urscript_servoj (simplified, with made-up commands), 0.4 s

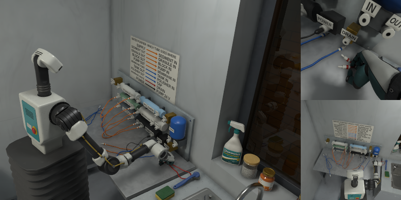R joints 20 24 75 32 -56 8, 552 -389 817, 6 24 -97, 98 -21 1, 5, tips 17 32 106, 18 61 107, 6 43 74, -10 40 66, -21 39 60. Torso joints 397. Base. Camera -600 -1219 1970, 68 58 -44, 66 -75 5
servoj([0.3450, 0.4272, 1.3043, 0.5613, -0.9846, 0.1403])
rq_move(242)
set_thumb([0.017, 0.032, 0.106])
set_index([0.018, 0.061, 0.107])
set_middle([0.006, 0.043, 0.074])
set_ring([-0.010, 0.040, 0.066])
set_little([-0.021, 0.039, 0.060])
set_torso([0.397])
set_base([0.000, 0.000, 0.0000])

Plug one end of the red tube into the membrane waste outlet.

servoj([0.3456, 0.4258, 1.2990, 0.5626, -0.9862, 0.1381])
rq_move(255)
set_thumb([0.017, 0.037, 0.106])
set_index([0.018, 0.057, 0.108])
set_little([-0.021, 0.039, 0.059])
set_base([0.000, 0.000, 0.0001])
